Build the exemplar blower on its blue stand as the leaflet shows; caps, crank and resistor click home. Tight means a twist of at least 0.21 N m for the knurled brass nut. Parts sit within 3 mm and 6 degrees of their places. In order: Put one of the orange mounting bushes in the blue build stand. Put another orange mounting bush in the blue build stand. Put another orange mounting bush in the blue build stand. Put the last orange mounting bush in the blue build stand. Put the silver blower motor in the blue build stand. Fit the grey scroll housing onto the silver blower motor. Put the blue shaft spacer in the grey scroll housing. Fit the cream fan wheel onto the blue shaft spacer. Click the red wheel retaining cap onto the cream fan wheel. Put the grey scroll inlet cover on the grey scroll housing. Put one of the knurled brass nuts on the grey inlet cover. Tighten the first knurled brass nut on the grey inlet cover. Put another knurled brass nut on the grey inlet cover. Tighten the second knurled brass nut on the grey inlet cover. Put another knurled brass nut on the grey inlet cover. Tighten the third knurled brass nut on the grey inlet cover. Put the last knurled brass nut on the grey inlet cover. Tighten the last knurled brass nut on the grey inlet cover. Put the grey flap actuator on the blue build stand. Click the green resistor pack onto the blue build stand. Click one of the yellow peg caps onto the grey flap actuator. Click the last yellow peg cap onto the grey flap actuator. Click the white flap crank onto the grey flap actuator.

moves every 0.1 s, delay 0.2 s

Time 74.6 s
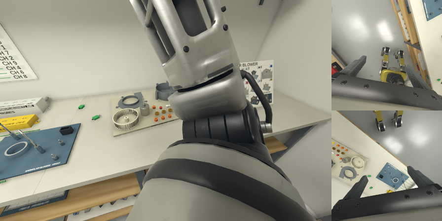C538 R419501298500600500460500408110e492470304 L425512217500600500540500592110e434478150 E434538

B544504580
B542504577
B540503574
B538502570
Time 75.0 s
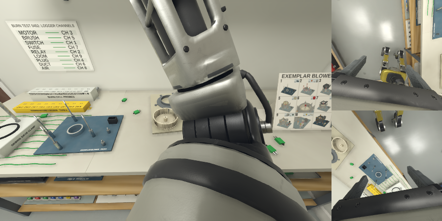C538 R419501298500600500460500408110e487470305 L425512217500600500540500592110e434478149 E434538

B535502564
B532502558
B529501553
R501500500 B525501547
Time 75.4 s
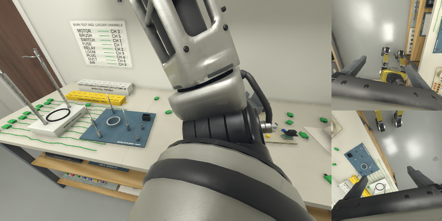C538 R419501298500600500460500409110e490470304 L425512217500600500540500592110e434478149 E434538

B521501539
B517501531
R501499500 L500500500 B513500524
L500500501 B509500516
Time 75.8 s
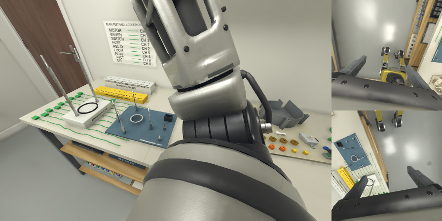C538 R419501298500600500460500409110e487470305 L425512217500600500540500592110e434478149 E434538

R501500501 B505500508
R501500501 B499500502
B491500500
B482500500
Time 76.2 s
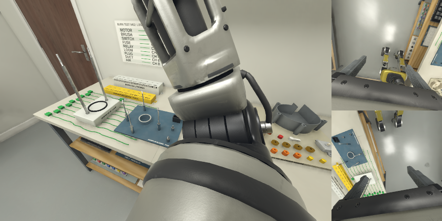C538 R419501298500600500460500409110e487470305 L425512217500600500540500592110e434478149 E434538

B474500500
B466500500
L501499500 B458500499
B451500499
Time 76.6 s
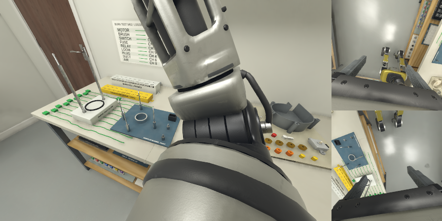C538 R419501299500600500460500409110e486470306 L425512217500600500540500592110e433478150 E434538

B445500499
B439500500
B435500499
B432500499
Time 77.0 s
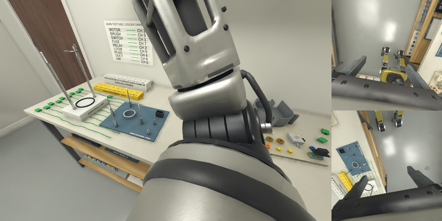C538 R419501299500600500460500409110e484470306 L425512217500600500540500592110e431478150 E434538

B430500499
B428500499
B428500499
B429500499
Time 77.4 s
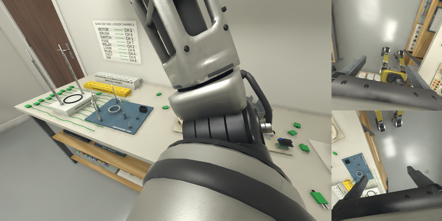C538 R419501299500600500460500409110e484470307 L425512217500600500540500592110e431478150 E434538

B432500499
B435500499
B439500500
B443500500
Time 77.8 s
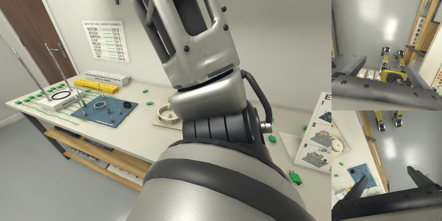C538 R419501299500600500460500408110e484470307 L425512217500600500540500592110e431478150 E434538

B449500499
B456500499
B464500500
B472500500
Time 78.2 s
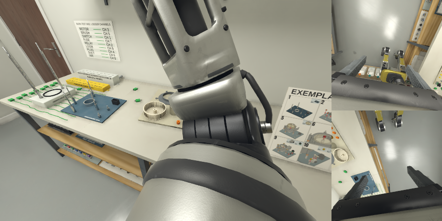C538 R419501299500600500460500408110e484470306 L425512217500600500540500592110e432478150 E434538

B481500500
B490500500
hold
hold
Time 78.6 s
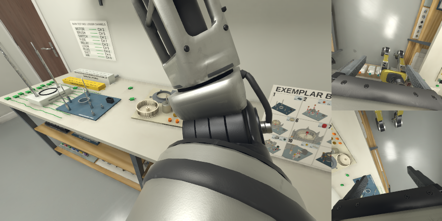C538 R419501299500600500460500408110e487470305 L425512217500600500540500592110e434478149 E434538

hold
hold
hold
hold
